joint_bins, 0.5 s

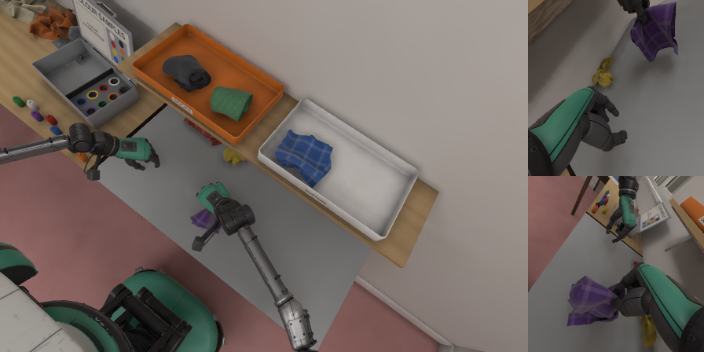R joints 105 38 -101 105 98 -42 -16, 488 19 161, 10 3 -99, 21 98 5, 0, tips 10 42 124, 16 56 126, 7 45 63, -10 43 56, -22 42 51. L joints 30 81 -32 114 91 -43 -20, 480 279 106, 7 -7 -99, -74 67 -10, 17, tips 15 -24 125, 15 -69 126, 6 -44 74, -10 -40 67, -21 -39 60. Torso joints 220. Base. Camera 322 -179 978, 38 15 -91, 58 -81 11

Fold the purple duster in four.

148 157 119 157 103 135 198 0 128 128 128 128 128 128 128 128 128 128 128 128 128 128 128 128 128 128 128 128 128 128 44 128 128 128 128 128 128 128 128 128 128 128 128 128 128 128 128 128 128 128
